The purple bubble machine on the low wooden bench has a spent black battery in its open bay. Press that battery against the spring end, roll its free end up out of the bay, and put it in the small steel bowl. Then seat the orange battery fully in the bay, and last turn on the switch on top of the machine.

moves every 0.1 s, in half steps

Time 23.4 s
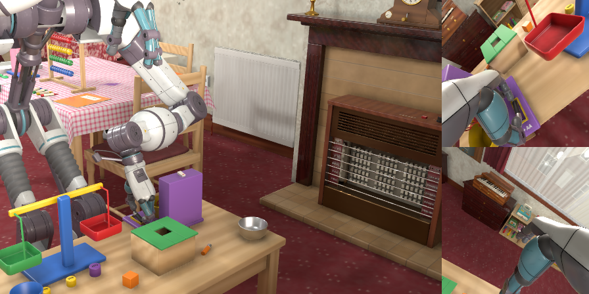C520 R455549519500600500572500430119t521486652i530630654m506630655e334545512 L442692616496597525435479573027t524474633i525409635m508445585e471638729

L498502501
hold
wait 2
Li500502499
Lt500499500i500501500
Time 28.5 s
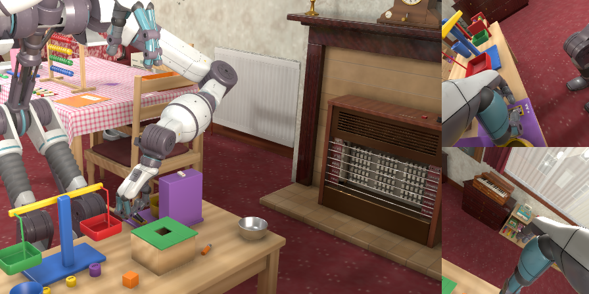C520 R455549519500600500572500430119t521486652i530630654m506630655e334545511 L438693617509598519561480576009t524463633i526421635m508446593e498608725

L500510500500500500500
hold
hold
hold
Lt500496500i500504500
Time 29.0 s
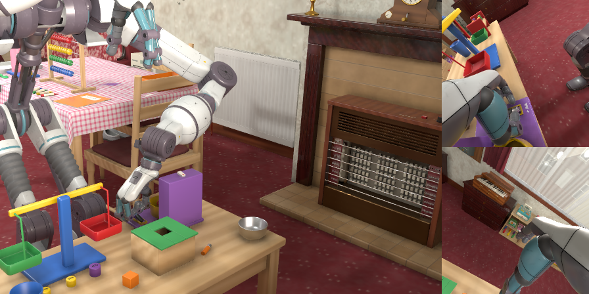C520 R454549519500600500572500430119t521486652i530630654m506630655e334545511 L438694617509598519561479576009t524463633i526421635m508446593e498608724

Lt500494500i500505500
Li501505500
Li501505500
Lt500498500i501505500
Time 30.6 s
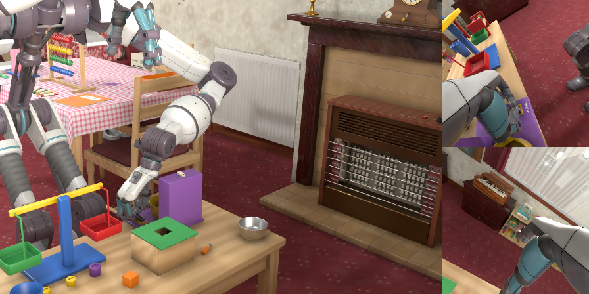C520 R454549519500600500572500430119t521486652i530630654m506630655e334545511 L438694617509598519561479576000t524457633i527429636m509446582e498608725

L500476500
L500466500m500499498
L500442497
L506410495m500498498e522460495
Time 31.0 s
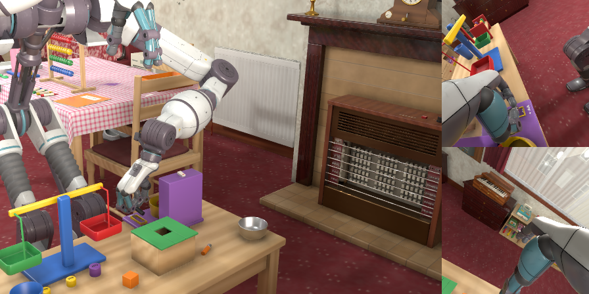C520 R454549519500600500572500430119t521486652i530630654m506630655e334545511 L438686617509598519561480576000t524457633i527429636m509445580e499605725

L512390490
L523386481501498502500
L528388475500494503500
L533388471497492503500
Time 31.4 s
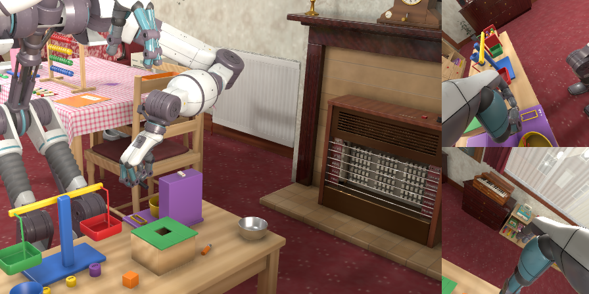C520 R454549519500600500572500430119t521486652i530630654m506630655e334545512 L442662614508598518560481578000t524457633i527429636m509444578e505595724

L535390470497492503500e524450491
L539390469497490503500e522448490
L549398468494488502500e517454499
L567414469493486503500e513458510
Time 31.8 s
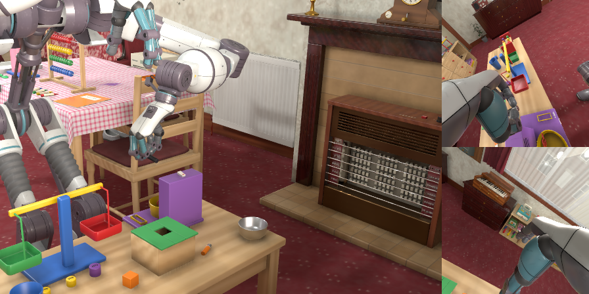C520 R454549519500600500572500430119t521486652i530630654m506630655e334545512 L451638607505599515554485583000t524457633i527429636m509444578e509585723

L588438472493484503500
L606466476493484503500
L616488478491486502500
L619498481493486501500
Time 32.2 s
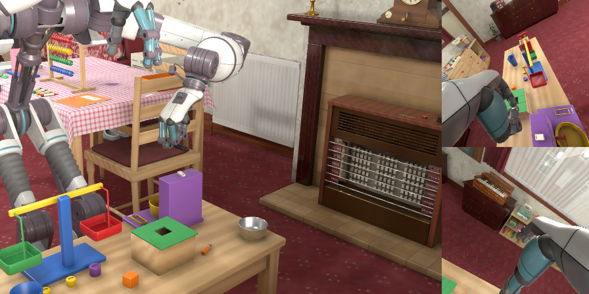C520 R454549519500600500572500430119t521486652i530630654m506630655e334545511 L473629601501600509545491589000t524457633i527429636m509444578e510579728

L617508482493486501500e499490518
L617520485493486501500
L609538492492486499500
L597560499492488499500
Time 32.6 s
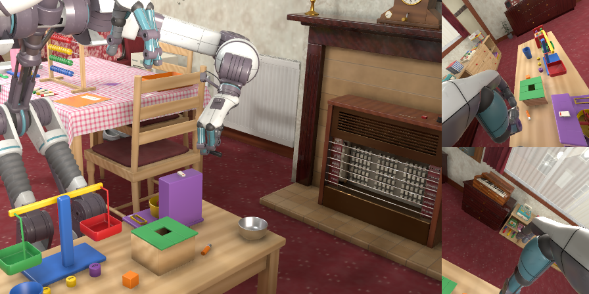C520 R454549519500600500572500430119t521486652i530630654m506630655e334545511 L497633598499600504535496594000t524457633i527429636m509444578e509579732

L586580505493488498500
L577592510496490498500
L570598513496494498500e489526506
L568598511e490526498
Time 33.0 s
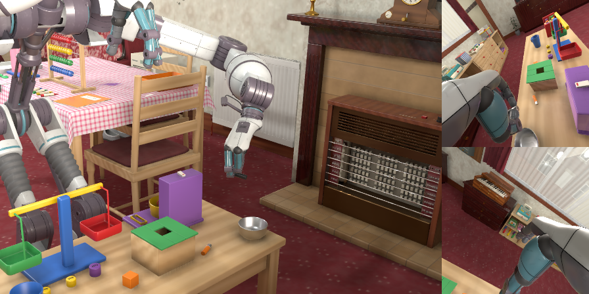C520 R455549519500600500572500430119t521486652i530630654m506630655e334545511 L515651600499600501529500596000t524457633i527429636m509444578e507585734

L563590511499498498500e491528489
L552580510e491528486
L542564507
L532548505
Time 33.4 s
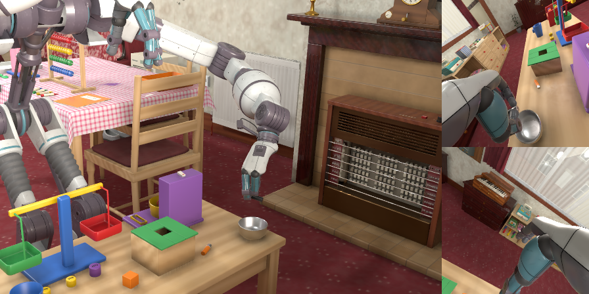C520 R455549519500600500572500430119t521486652i530630654m506630655e334545512 L527668602498600500528500596000t524457633i527429636m509444578e505591731

L519528505
L507512502
hold
L499498498500500497500
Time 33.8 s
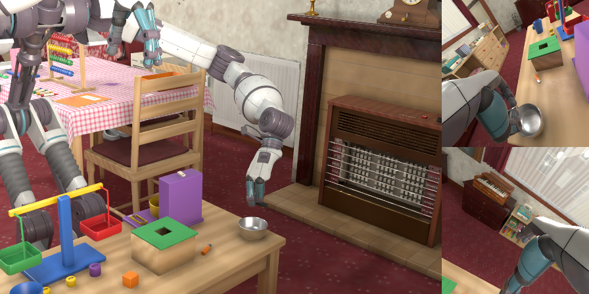C520 R454549519500600500572500430119t521486652i530630654m506630655e334545512 L530672602499600500528500596000t524457633i527429636m509444578e505593730

hold
L500500500
L500506500501500507500
L502514499505500519500
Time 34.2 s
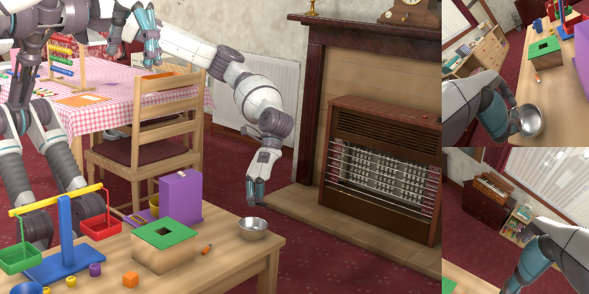C520 R454549519500600500572500430119t521486652i530630654m506630655e334545512 L530672602498600500528500596000t524457633i527429636m509444578e505593729

L503522497511500532500
L505530496514500543500
L502536496515500550500
L501538494516500551500
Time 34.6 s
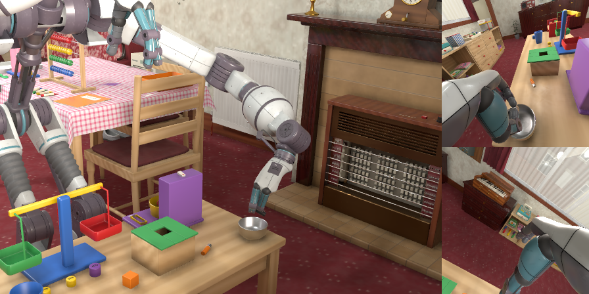C520 R455549519500600500572500430119t521486652i530630654m506630655e334545512 L529678602468594509528501596000t524457633i527429636m509444578e504600715

L502538496515500547500e488528394
L502540496513500538500e485522396
L503536497510500528500e481518407
L499530498507500518500
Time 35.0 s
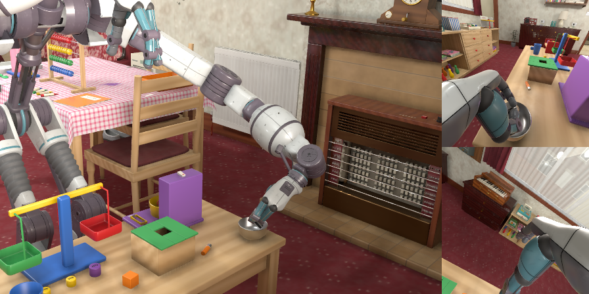C520 R455549519500600500572500430119t521486652i530630654m506630655e334545512 L528686602442580516528501596000t524457633i527429636m509444578e500605694

L500520500505500509500
L500510500
hold
L500500500502502499500
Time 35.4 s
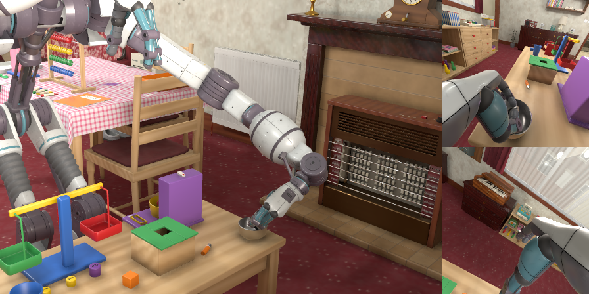C520 R454549519500600500572500430119t521486652i530630654m506630655e334545511 L528689602438577517528501596000t524457633i527429636m509444578e499606688

hold
hold
L500500500t500498499i500503498
Lt500501500i500501500
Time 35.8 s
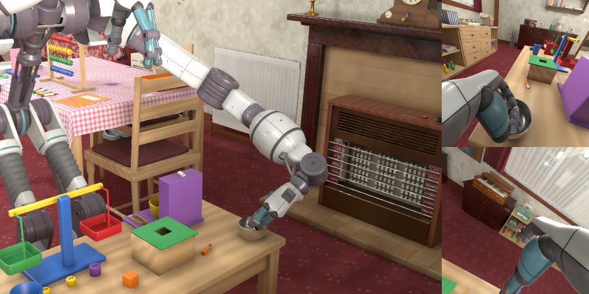C520 R454549519500600500572500430119t521486652i530630654m506630655e334545511 L528688602439577518528500596000t524457633i527429636m509444578e499606687

Li500499500
Lt500501500
Lt500501500i500498500
Lt500503500i500496500m500501503
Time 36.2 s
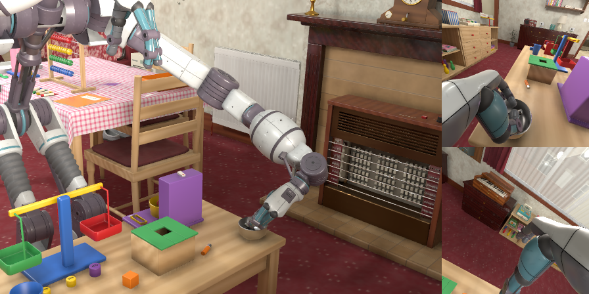C520 R454549519500600500572500430119t521486652i530630654m506630655e334545511 L528688602439577518528500596001t524458633i527428636m509444578e499606687

Lt500506500i499493499m500502508
Li499493499m500502509
Lm500501509
Lt500501500m500500506
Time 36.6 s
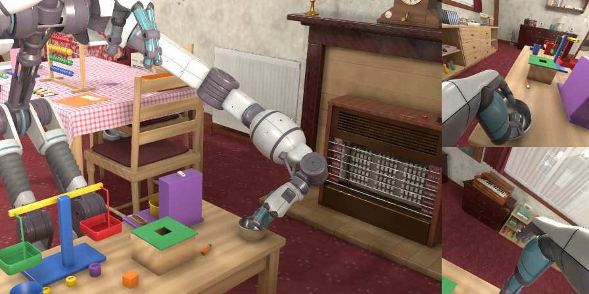C520 R454549519500600500572500430119t521486652i530630654m506630655e334545512 L528688602439577518528500596009t524463633i526421635m509446588e499606687

Lm500499504
Lm500499503
L500498500
L500494500499500498500
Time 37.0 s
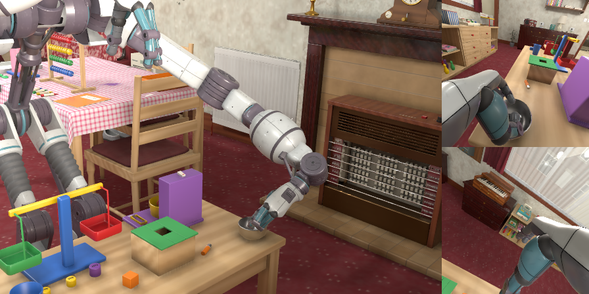C520 R454549519500600500572500430119t521486652i530630654m506630655e334545512 L528688602439577518528500596010t524464633i526420635m509446593e499606688

L500488500497500490500
L498478501494500479500
L497468503492500471500
L497464503488498466500
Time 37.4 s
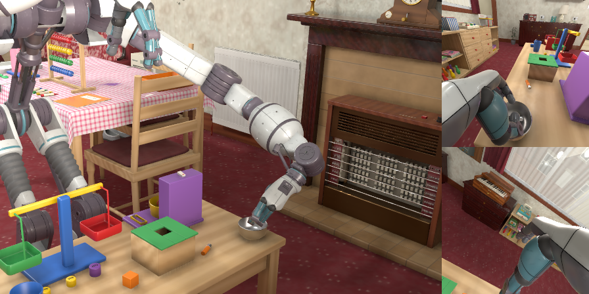C520 R455549519500600500572500430119t521486652i530630654m506630655e334545511 L528684602450585516529499596011t524464633i526420635m509446593e502604701

L497472503489498473500
L498486501
L500498500499500498500
hold
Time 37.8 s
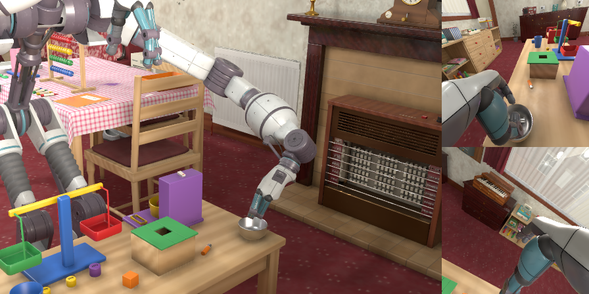C520 R454549519500600500572500430119t521486652i530630654m506630655e334545511 L528681602461591511528500596011t524464633i526420635m509446593e503601710

hold
L487498490499512496500
L471498480498526491500e504494473
L459498471494540487500e504492461
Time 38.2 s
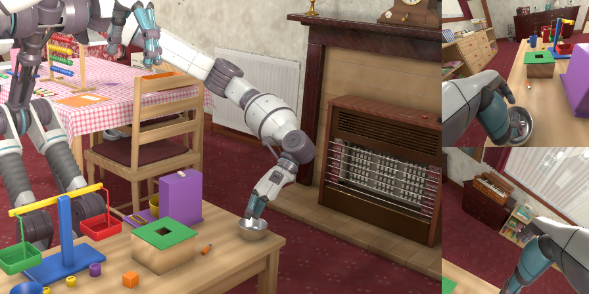C520 R454549520500600500572500430119t521486652i530630654m506630655e334545511 L525681600465593514537500593011t524464633i526420635m509446593e503601708

L456498468493550485500e501494453
L456496468490554485500e498496450
L457496473490556485500
L460496476489556486500
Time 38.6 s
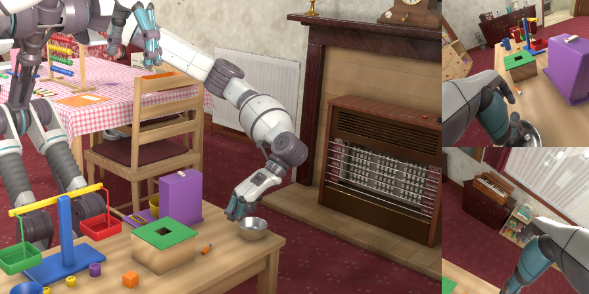C520 R455549519500600500572500430119t521486652i530630654m506630655e334545512 L517680594483597517570499572011t524464633i526420635m509446593e503600698

L460498476487556487500
L463498476486554489500
L464498478484554490500e499496467
L462498479484556493500e498494466
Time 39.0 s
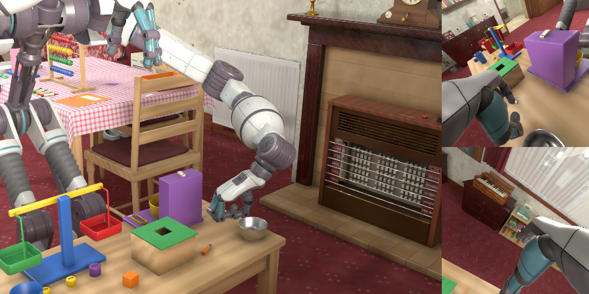C520 R454549519500600500572500430119t521486652i530630654m506630655e334545511 L509680589498599510593498538011t524464633i526420635m509446593e503600690

L461496477482556494500e495498468
L463496476482554497500e492500468
L461500477483554498500e492502468
L464498478484548500500e493502469
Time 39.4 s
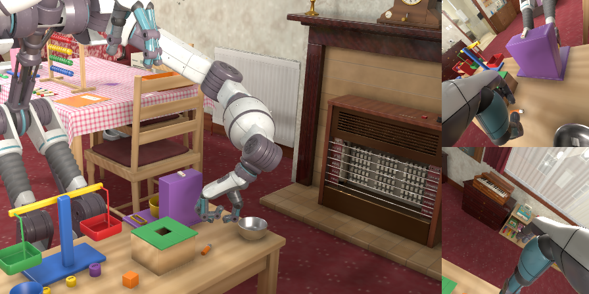C520 R454549519500600500572500430119t521486652i530630654m506630655e334545512 L502680583503600496600497497011t524464633i526420635m509446593e501600684

L467498478487538500500e493502472
L475498482491528502500e494500477
L480500485494522502500
L488500492496512501500
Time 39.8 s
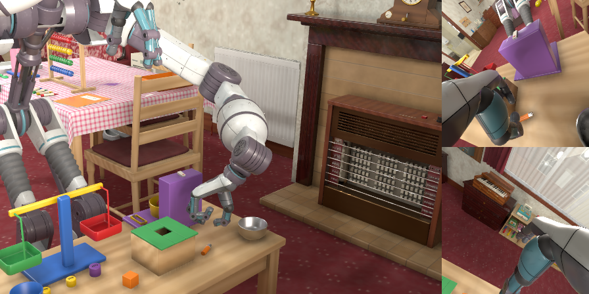C520 R454549519500600500572500430119t521486652i530630654m506630655e334545511 L495680579500599488596497473011t524464633i526420635m509446593e500600679

hold
hold
hold
L503514503
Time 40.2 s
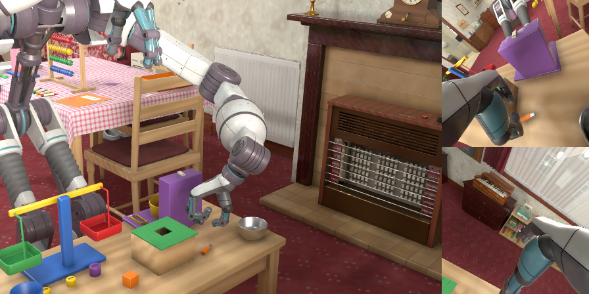C520 R454549519500600500572500430119t521486652i530630654m506630655e334545511 L495679578500599487596496472011t524464633i526420635m509446593e500600679

L503530507
L503544510
L505548509
L503554507
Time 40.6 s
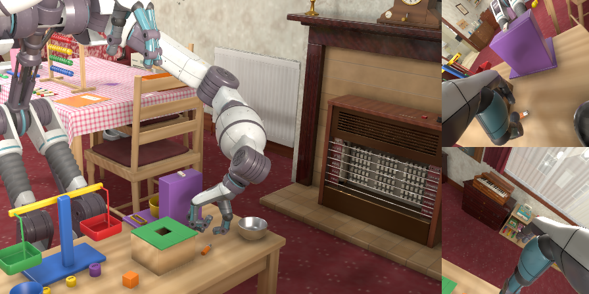C520 R455549519500600500572500430119t521486652i530630654m506630655e334545511 L496688580500599487596497472011t524464633i526420635m509446593e498604679

L501552504
L498538501502500499500
L500522500e495502491
L500508500e501496494
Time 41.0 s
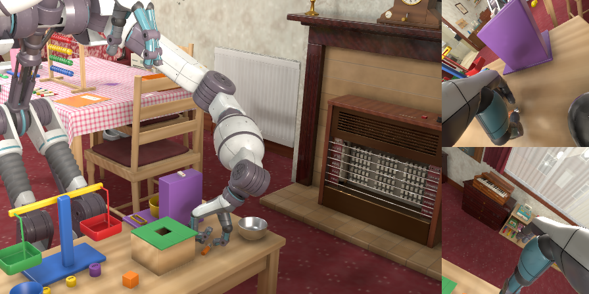C520 R455549519500600500572500430119t521486652i530630654m506630655e334545511 L496696581500599488596497472011t524464633i526420635m509446593e496607677

L500502500
hold
hold
hold
L500506500
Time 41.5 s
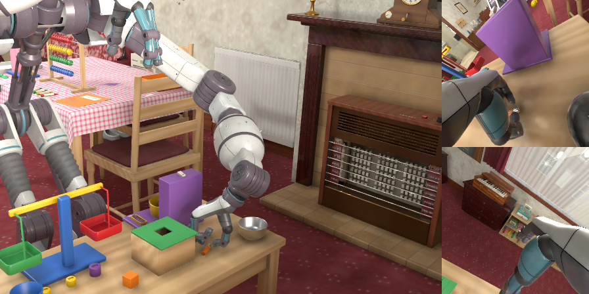C520 R454549519500600500572500430119t521486652i530630654m506630655e334545511 L496697581500599488596496472011t524464633i526420635m509446593e496607676

L500510500
L500512500
L500510500
L500510500
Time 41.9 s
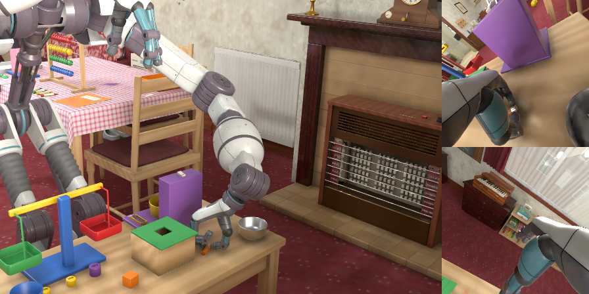C520 R454549519500600500572500430119t521486652i530630654m506630655e334545512 L496699581500599488596497472010t524464633i526420635m509446593e495608676

L500510500
L500498500i500500501
hold
hold
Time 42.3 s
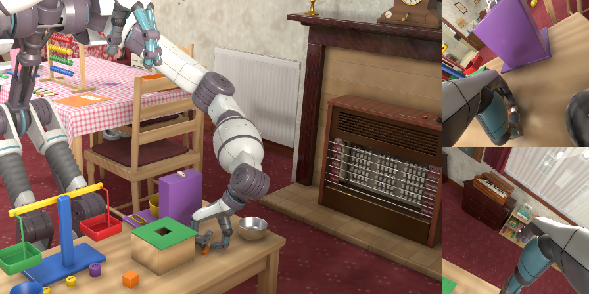C520 R455549519500600500572500430119t521486652i530630654m506630655e334545512 L496699581500599488596497472010t524464633i526420635m509446593e495608676

hold
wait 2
Lt500498500i500502500
Lt500496500i500505500
hold
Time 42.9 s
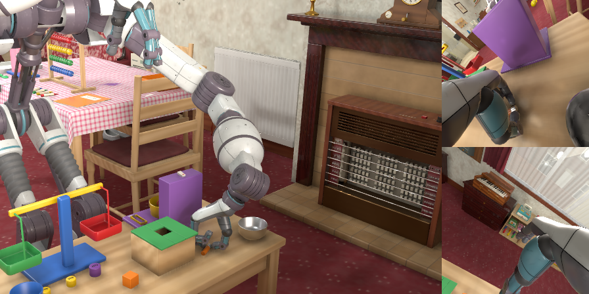C520 R454549519500600500572500430119t521486652i530630654m506630655e334545512 L496699581500599488596497472006t524461633i526423635m509446593e495608676

Lt500497500i501505500
Lt500498500i501505500
Lt500498500i501505500
Lt500497500i500505500
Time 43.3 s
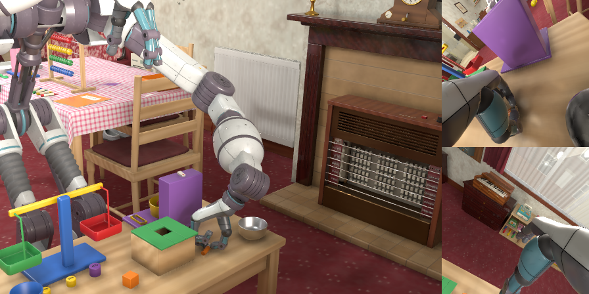C520 R454549519500600500572500430119t521486652i530630654m506630655e334545512 L496699581500599488596496472001t524459633i527429636m509446593e495608676

L500502500t500501500i499500500
Lt500499499i500501499m500500499
Lt501497498i501503498m500501496
Lt501495498i501504498
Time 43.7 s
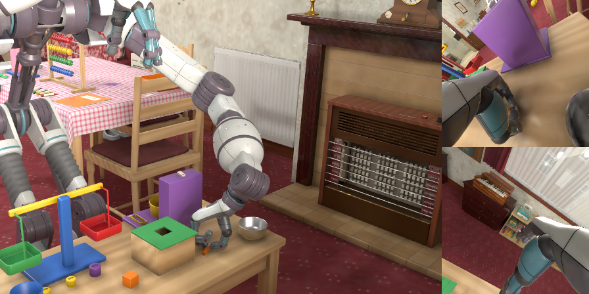C520 R454549519500600500572500430119t521486652i530630654m506630655e334545512 L496699581500599488596496472001t524459632i527430635m509446592e495608676

L500502500m500500496
Lt501495499i501505498m500500496
Lm500500496
Lm500500496
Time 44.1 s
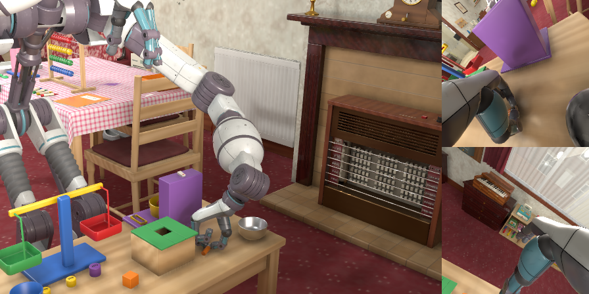C520 R454549519500600500572500430119t521486652i530630654m506630655e334545512 L496699581500599488596496472000t524458633i528430635m509446586e495608676

L500504500m500500496
Lm500500496
hold
Lm500499497
hold
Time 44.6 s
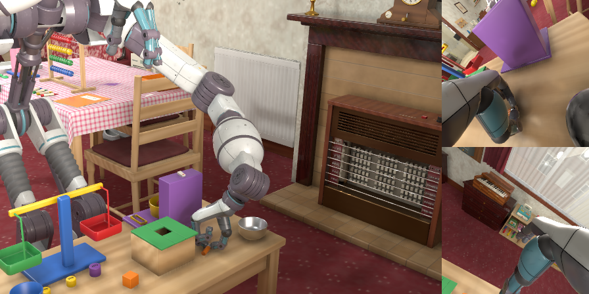C520 R454549519500600500572500430119t521486652i530630654m506630655e334545512 L496699581500599488596497472000t524458633i528430635m509445580e495608676

hold
L500496500
L500486500
L500472500
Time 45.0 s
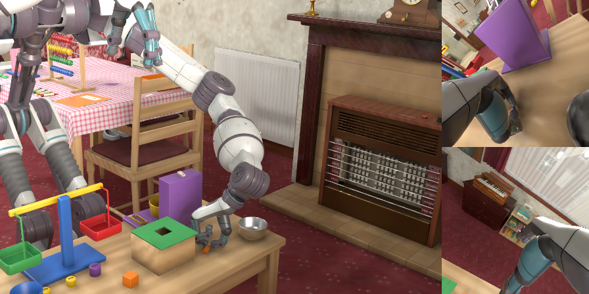C520 R455549519500600500572500430119t521486652i530630654m506630655e334545512 L496697581500599488596496472000t525457633i528430635m509445579e495608676

L498456501t500495498i500506497m500499499
L489426509
L477398516e532464543
L466386522e533458548
